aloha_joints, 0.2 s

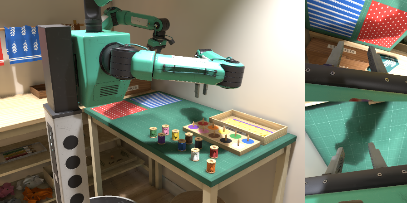R joints 81 35 -85 102 -96 84 -30, 582 -103 944, 4 13 -99, -99 -11 -6, 50. L joints 118 39 -107 115 -71 102 -4, 479 209 1098, -9 32 -94, -97 -25 0, 50. Torso joints 631. Base. Camera -410 -1254 1395, 49 81 -31, 85 -52 -2
[2.059, 0.679, -1.862, 2.010, -1.240, 1.775, -0.064, 0.45, 1.421, 0.613, -1.476, 1.788, -1.678, 1.462, -0.522, 0.45, 0.631, 0.000, 0.000, 0.000]

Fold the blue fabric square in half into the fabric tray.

[2.055, 0.695, -1.863, 2.012, -1.251, 1.773, -0.080, 0.45, 1.422, 0.597, -1.477, 1.783, -1.680, 1.464, -0.511, 0.45, 0.631, 0.000, 0.000, 0.000]
